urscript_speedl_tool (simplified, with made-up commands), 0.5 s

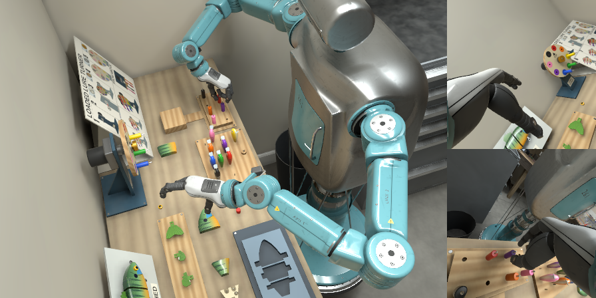R -90 1103 1110, 0 100 0, 93 0 -36, 13, tips 15 27 124, 15 67 125, 7 43 74. L -160 918 576, -50 86 10, 83 51 -20, 96, tips 15 12 123, 21 -106 124, 4 -106 125. Base. Camera 1182, -6 78 62, 100 8 0

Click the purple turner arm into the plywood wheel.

right: speedl(in_tool([0.000, 0.001, 0.046, 0.00, 0.00, 0.00]), a=5)
right: rq_move(219)
right: set_thumb([0.000, 0.000, 0.000])
right: set_index([0.000, 0.000, 0.000])
right: set_middle([0.000, 0.000, 0.000])
left: speedl(in_tool([0.000, 0.000, 0.000, 0.00, 0.00, 0.00]), a=5)
left: rq_move(0)
left: set_thumb([0.000, 0.000, 0.000])
left: set_index([0.000, 0.000, 0.000])
left: set_middle([0.000, 0.000, 0.000])
set_base([0.000, 0.000, 0.000])
